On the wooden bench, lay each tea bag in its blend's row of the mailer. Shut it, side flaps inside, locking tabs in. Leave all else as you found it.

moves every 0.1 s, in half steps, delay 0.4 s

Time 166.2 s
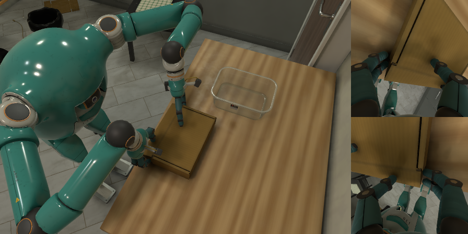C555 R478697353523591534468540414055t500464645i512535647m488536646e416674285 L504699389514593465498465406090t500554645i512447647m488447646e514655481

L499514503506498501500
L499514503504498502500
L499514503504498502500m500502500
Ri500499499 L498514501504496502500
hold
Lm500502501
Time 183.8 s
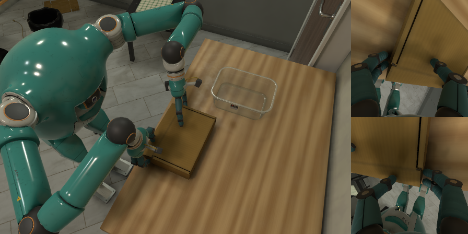C555 R478696353522593531467537413056t500463645i512536647m488536646e417673285 L505699389514593467494468405090t500554646i512447647m488447647e514655480

Rt500504500 Lm500500499
Rt500504501
R503512498498500501500 Lt500493501
R503512498501500502500
R502514499503502501500i500500499
R502514499503502501500t500503500
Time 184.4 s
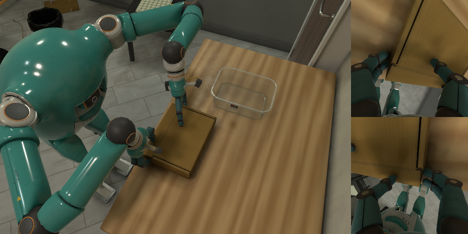C555 R478696353522593531467537413056t500463645i512536647m488536646e417673285 L505699389513594468495468405090t500554646i512447647m488447647e514655480

hold
R502514499501500502500i500499500
Lt500494501m500500501
R502512499500502500500
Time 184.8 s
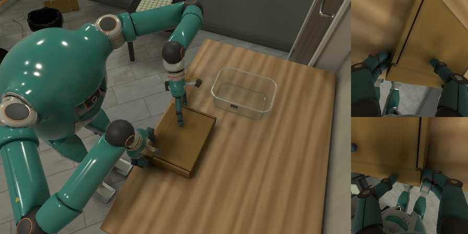C555 R478697353523591533468540414055t500464646i512536647m488536646e416674285 L505699389513594468495468405090t500554646i512447647m488447646e514655480

hold
R502512499499500503500
R502512499499500503500
hold
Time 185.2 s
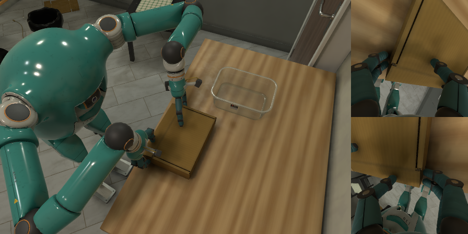C555 R478697353524590535468542415055t500463646i512536646m488536646e414675284 L505699389513594468495468405090t500554646i512447647m488446646e514655480

Rt500503500
hold
Ri500498501 Lt500493500
hold
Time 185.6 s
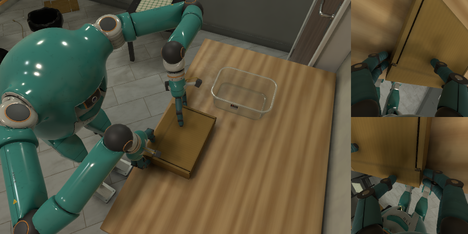C555 R478697353525590537468543416056t500463646i512536646m488536646e413675284 L505699389513594468495468405090t500555646i512447647m488446647e514655480

hold
Ri500498500
R503512501499500503500 Lt500493501
R503512501501500502500
R503512501i500498499
R503512501500500500500
Rt500503499
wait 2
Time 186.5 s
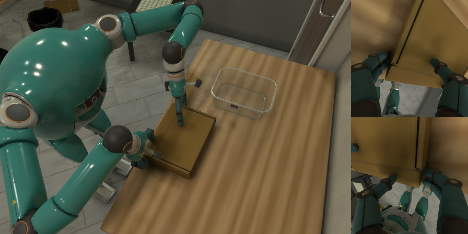C555 R478697352525589538468545416056t500463646i512536647m488536646e413676284 L505699389513594468495468405090t500555645i512447647m488446647e515655480

Lt500493502
Rt500504500
hold
hold
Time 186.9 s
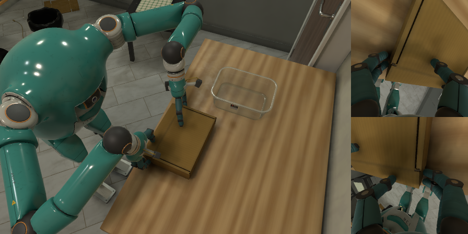C555 R478697352526589538469545416056t500463645i512536646m488536646e412676283 L505699389513594468495468405090t500555645i512447647m488446647e515655480

Rt500504501 Lt500493501
R503510501498500504500
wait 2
Lt500493500
Ri500497500
Rt500504500i500497501 L501514502
hold
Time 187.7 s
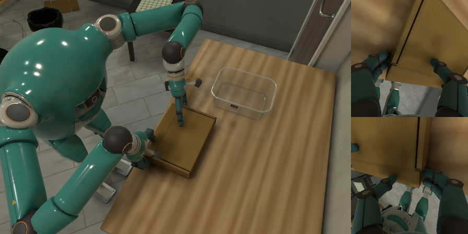C555 R478697353526589538469545416056t500463646i512536646m488536646e412676283 L505699389513594467495468405090t500554646i512447647m488446647e514655480

hold
R504510502
hold
R503510501
Ri500497499
hold
Rt500503500
hold
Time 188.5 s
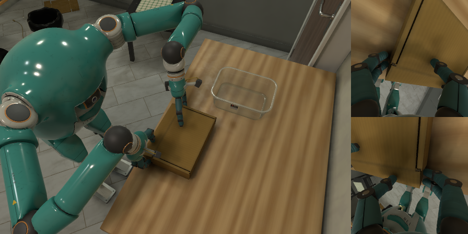C555 R478697353525589538469545416055t500464646i512536647m488536646e413676284 L505699389513594468495468405090t500554645i512447647m488446647e514655480

hold
L499514503506500501500
hold
Rt500502500i500497499 L501514502506500501500
Lt500493501
L501514502506500501500m500501499
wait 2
R503508501495502503500
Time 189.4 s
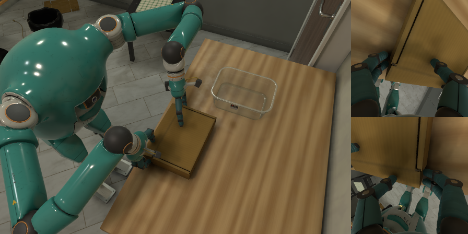C555 R478697353525589538469545416055t500464646i512536647m488536646e413676284 L505699389513593467495467406090t500554645i512447647m488446647e514655480

R503506501491502505500
R503506501491500505500
R503508501493500504500i500498500 Lm500501501
R502508499493500504500
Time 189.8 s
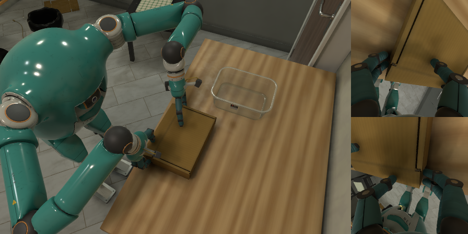C555 R478697353525589538469545416055t500464645i512535646m488536646e413676284 L505699389513593467496467406090t500554645i512447647m488447646e514655480

hold
hold
hold
Lt500493502
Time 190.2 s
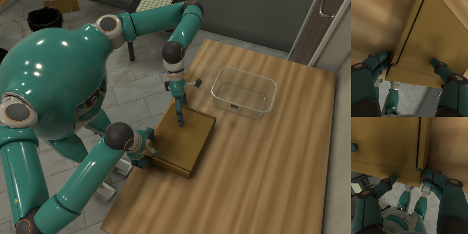C555 R478697353524591535468542415055t500464645i512535646m488536646e415675284 L505699389513593466496467406090t500554645i512447647m488447646e514655480

Ri500499500
Rt500502501i500500501 Lm500501500
hold
hold
R502510499t500502500
Ri500501500 Lt500494500
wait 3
L501512502507502500500
R502508499
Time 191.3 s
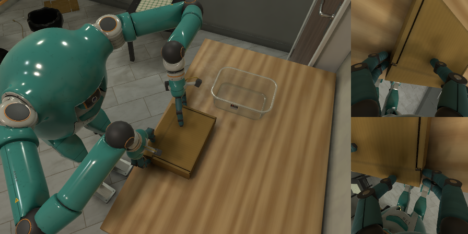C555 R478697353523591534468540414055t500463646i512535647m488536646e415674284 L505699389513593466496467406090t500554646i512447647m488447647e514655480

L501512502507500500500
hold
hold
R498506501486506504500t500499499i500503499m500503500e519480507 L501514502511504498500
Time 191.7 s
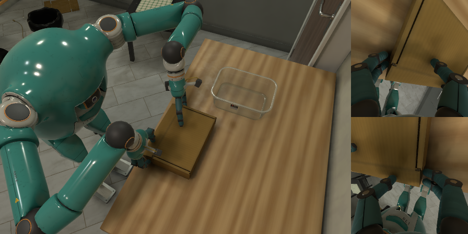C555 R478697353523591534468540414056t500463646i512536647m488536646e415674284 L505699389513593466495467406090t500555646i512447647m488447647e514655480

R498504504475510508500t500497499i500504499m500504500 L503514501517506497500m500501499e507492472
R497502507470512509500t500495500i500505500m500505500 L503514501520506497500
R498502508470512509500t500495500m500504500 L503518501520506495500m500499500
R499502510472514508500t500495501e546456528 L503520501520508495500
R502502511472518508500t500493501i500503500m500504500e546446533 L504522502521506496500
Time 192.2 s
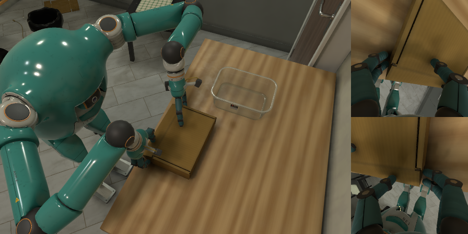C555 R477697353523592531466537414057t500462646i512536647m488536646e416673285 L505699389514594468494468405090t500555645i512447647m488447647e515655480

R505502516473524505500t500489501i500507500m500507500e545442536 L501524502518504498500
R509504523474528504500t500488501m500506500e550446544 L501526502
R510502527476528503500t500489500e550446551
R510504527478528502500t500489500i500504500m500503500e545446554 Lt500492502e505502481
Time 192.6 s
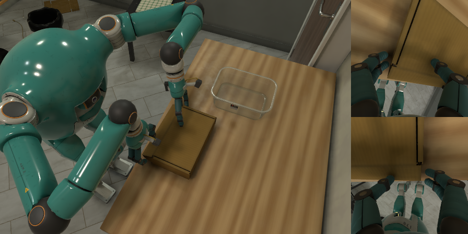C555 R476696354520598510456518412065t500459645i512541647m488541646e425665290 L505698389517595473489475404091t500555645i512447647m488447646e515653476

R516506526483526499500t500489499i500504500m500504500e537446552
R518512526488522496500m500503500e529460543
R522512524491520494500t500489499e525462545 Lt500491502
R524512523494520494500e522464543
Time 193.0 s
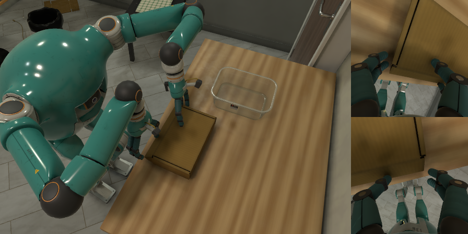C555 R476696359516598489441501420079t500451646i512547647m488547647e435653298 L506697389518595475488477403092t500556645i512447647m488447647e515653475

R524514516496516493500t500488499e517480532
R526514505497510495500t500486499 Lt500490501
R528514499498508497500t500484499
R525512499500508496500t500486498
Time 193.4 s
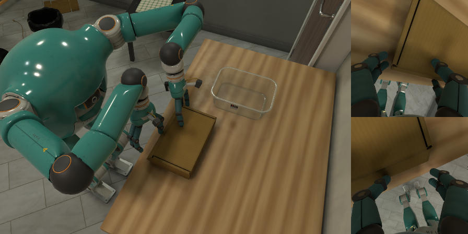C555 R478697365515596478429495430083t500451646i512550647m488550647e441643308 L506697389518595475488477403091t500556645i512447647m488447647e515653475

R521508499t500487498
R520506495
R519506493499504498500 Lt500489501
R520506490
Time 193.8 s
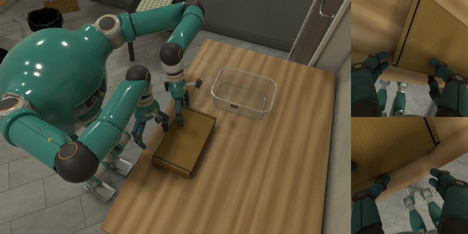C555 R481699368517595475424496435085t500449646i512551647m488550647e444641312 L506697389518595475488477403091t500556645i512447647m488447647e515653475

hold
hold
R503502498499504498500 L497524502t500488502
R492498502 L497522502511504503500
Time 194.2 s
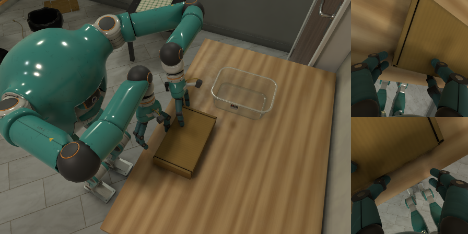C555 R482699368518595475424497435083t500450645i512551647m488550647e445641313 L506697389518595475489477403091t500556645i512447647m488447647e515653475

R484492508500502500500 L497512502507502500500t500487502
R476486510500500500500t500494499 L499500503504500500500t500488501
R469476503499500498500t500506501 L501482502503500498500
R466464495t500511502 L502464503503500498500
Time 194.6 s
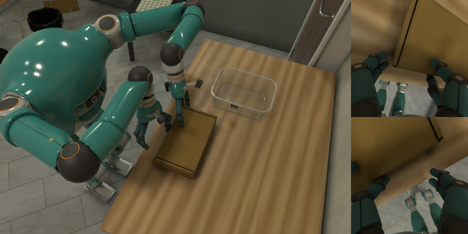C555 R483699368518595475424497435087t500447645i512551647m488550647e444641312 L506697389518595475489477403092t500556645i512447647m488447647e515653474

R465452489498500497500t500510501e468446489 L495450510500500496500t500503499
R463446485498500497500e460438489 L488446522498500492500t500509499
R459442487498500497500t500503500e461448486 L478444537497500488500t500509499
R458442486498500497500 L472442546494500483500
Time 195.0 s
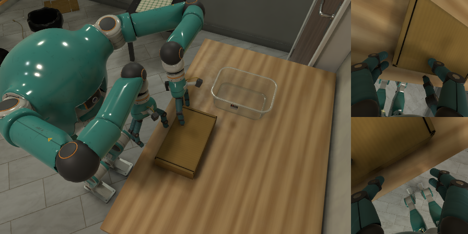C555 R478696369519595475424498435096t500438644i512551647m488550647e443639312 L506696389518595474489476404082t500546647i512447647m488447647e515652475

R462444484498502497500 L469444549493500481500
R464448487498502497500 L470446551494500483500
R469456488498500497500 L473450544493500485500t500501500
R475464490 L478458537494500487500
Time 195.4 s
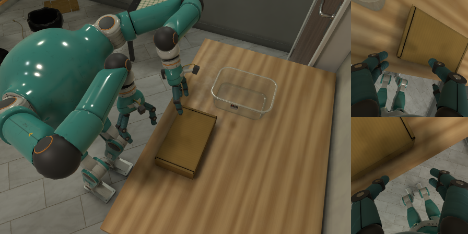C555 R469685366522594473424499435086t500448645i512551647m488550647e436628310 L504684393524593473488475404087t500551646i512447647m488447647e513646478

R484476493 L484472524498500492500
R491486496500500500500 L492482514500500496500
R496494498 L497492507
hold
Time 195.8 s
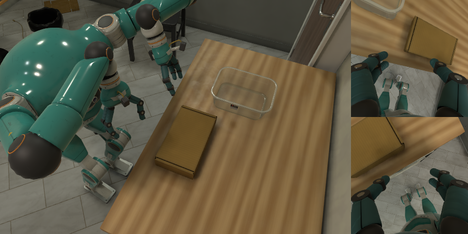C555 R461673363525593472424501435085t500448646i512551647m488550647e428621307 L497672404536587467484471406089t500553646i512447647m488447647e508639488

L500502500500500500500
hold
hold
hold
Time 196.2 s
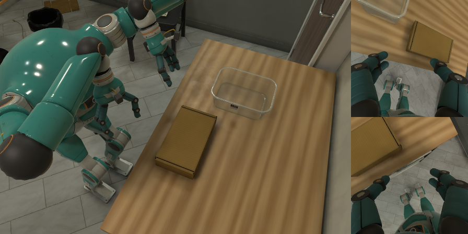C555 R459670362525593472424501435085t500448646i512551647m488550647e426620306 L495667407540585466483470406090t500554646i512447647m488447647e506637491

hold
hold
hold
hold
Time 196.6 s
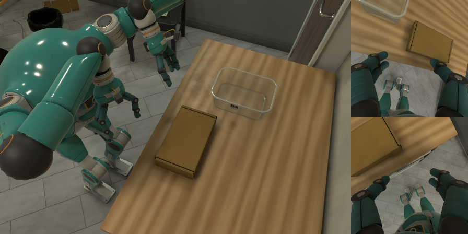C555 R459670362525593472424501435085t500448646i512551647m488550647e426620306 L495667408540585466483470406090t500554646i512447647m488447647e506637491

hold
hold
hold
hold
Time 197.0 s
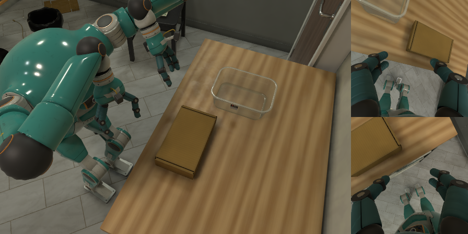C555 R459670362525593472424501435085t500448646i512551647m488550647e426620306 L495667408540585466483470406090t500554646i512447647m488447647e506637491

hold
hold
hold
hold
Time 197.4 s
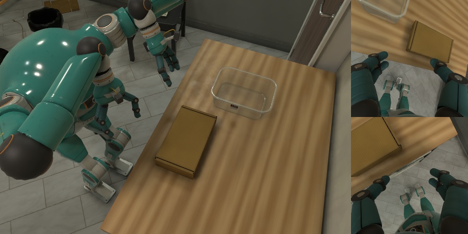C555 R459670362525593472424501435085t500448646i512551647m488550647e426620306 L495667408540585466483470406090t500554646i512447647m488447647e506637491

done
